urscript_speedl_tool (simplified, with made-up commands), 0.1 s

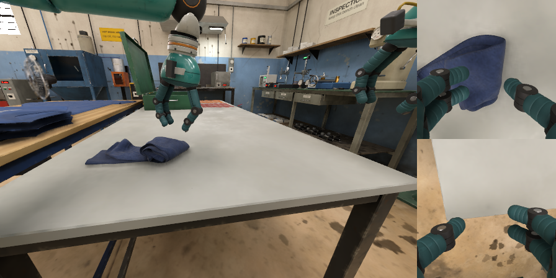R 339 27 294, 0 98 18, -18 -18 97, 44, tips 0 -31 146, 12 30 146, -12 30 147. L -79 86 360, -17 98 7, 89 18 -41, 36, tips 0 27 146, 12 -26 147, -12 -26 147. Base. Head 0 20. Camera 173, 0 34 94, 100 0 0

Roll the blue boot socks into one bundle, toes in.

right: speedl(in_tool([0.000, 0.000, 0.000, 0.00, 0.00, 0.00]), a=5)
right: rq_move(166)
right: set_thumb([0.000, 0.000, 0.000])
right: set_index([0.000, 0.000, 0.000])
right: set_middle([0.000, 0.000, 0.000])
left: speedl(in_tool([0.011, 0.038, 0.059, 0.31, 0.07, 0.20]), a=5)
left: rq_move(186)
left: set_thumb([0.000, 0.000, 0.000])
left: set_index([0.000, 0.000, 0.000])
left: set_middle([0.000, 0.000, 0.000])
set_base([0.000, 0.000, 0.00])
set_head([0.00, 0.00])
